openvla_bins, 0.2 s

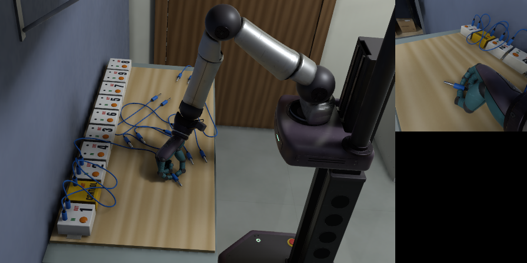R -78 154 1588, 16 95 26, -86 26 -44, 4, tips 18 32 106, 18 58 108, 7 43 74, -10 40 66, -21 39 59. Base. Camera 1111, 7 -79 -61

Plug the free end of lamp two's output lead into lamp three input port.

128 128 128 128 128 128 0 129 131 127 129 125 126 128 128 126 128 127 126 128 129 126 128 128 128
